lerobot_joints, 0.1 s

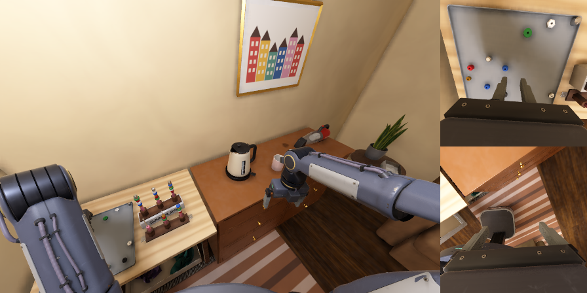R joints 7 4 11 112 -23 67 14, 364 -253 1063, 0 0 -100, 0 -100 0, 110. L joints 17 38 -46 86 20 50 -40, 374 557 892, 1 -1 -100, 39 -92 1, 28. Torso joints 533. Base. Camera 59 -4 1568, 80 -4 -60, -5 -100 0
{"right_j1.pos": 7.2, "right_j2.pos": 3.6, "right_j3.pos": 11.4, "right_j4.pos": 112.1, "right_j5.pos": -22.8, "right_j6.pos": 67.2, "right_j7.pos": 13.7, "right_grip.pos": 100, "left_j1.pos": 16.7, "left_j2.pos": 38.4, "left_j3.pos": -46.0, "left_j4.pos": 86.2, "left_j5.pos": 19.9, "left_j6.pos": 50.0, "left_j7.pos": -40.0, "left_grip.pos": 26, "t1.pos": 533.1, "forward.pos": 0.0, "left.pos": 0.0, "turn_left.pos": 0.0}

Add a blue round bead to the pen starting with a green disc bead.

{"right_j1.pos": 7.2, "right_j2.pos": 3.6, "right_j3.pos": 11.4, "right_j4.pos": 112.1, "right_j5.pos": -22.9, "right_j6.pos": 67.2, "right_j7.pos": 13.8, "right_grip.pos": 100, "left_j1.pos": 22.5, "left_j2.pos": 42.6, "left_j3.pos": -43.4, "left_j4.pos": 82.9, "left_j5.pos": 22.4, "left_j6.pos": 47.8, "left_j7.pos": -42.2, "left_grip.pos": 26, "t1.pos": 533.1, "forward.pos": 0.1, "left.pos": -0.1, "turn_left.pos": 0.0}
